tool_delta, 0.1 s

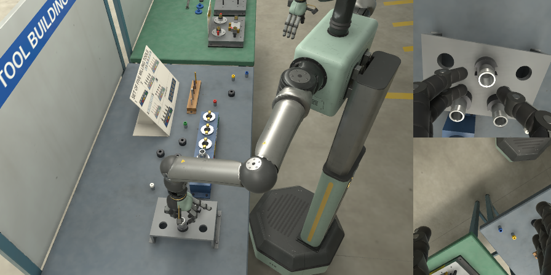R 399 982 1564, 0 100 0, -59 0 -81, 126, tips 0 -75 145, 23 74 147, 0 74 147, -23 74 147. L -146 1177 642, 0 100 1, -100 0 2, 36, tips 0 28 145, 23 -27 146, 0 -26 146, -23 -100 132. Base. Camera 1346, -4 75 66, 100 5 0

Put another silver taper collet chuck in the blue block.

R500500500500500500500 L500500500500500500501t500500500i500500500m500500500r500497497 B500500500
